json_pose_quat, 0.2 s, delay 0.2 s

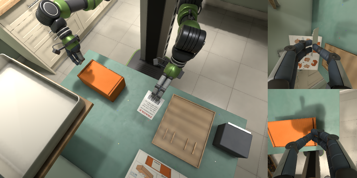R 554 -154 180, 19 5 -98, -9 -99 -6, 0, tips 0 -4 144, 12 4 146, -12 4 147. L 561 281 235, 86 -12 -50, -50 4 -87, 0, tips 0 7 145, 12 -7 146, -12 -5 147. Base. Camera 765 316 753, -33 -23 -91, -48 88 -5
{"right": {"position": [0.554, -0.154, 0.180], "rotation": [0.028, -0.994, 0.046, -0.095], "gripper": 0.000, "thumb": [0.000, -0.004, 0.144], "index": [0.012, 0.004, 0.146], "middle": [-0.012, 0.004, 0.147]}, "left": {"position": [0.561, 0.281, 0.235], "rotation": [0.323, -0.579, 0.644, -0.382], "gripper": 0.000, "thumb": [0.000, 0.007, 0.145], "index": [0.012, -0.007, 0.146], "middle": [-0.012, -0.005, 0.147]}, "base": [0.000, 0.000, 0.000]}

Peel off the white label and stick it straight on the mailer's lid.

{"right": {"rotation": [0.027, -0.994, 0.046, -0.095], "index": [0.012, 0.004, 0.145], "middle": [-0.012, 0.001, 0.145]}, "left": {"position": [0.564, 0.184, 0.231], "rotation": [0.373, -0.585, 0.625, -0.357], "thumb": [0.000, 0.000, 0.142], "index": [0.012, -0.002, 0.143], "middle": [-0.012, 0.001, 0.144]}}
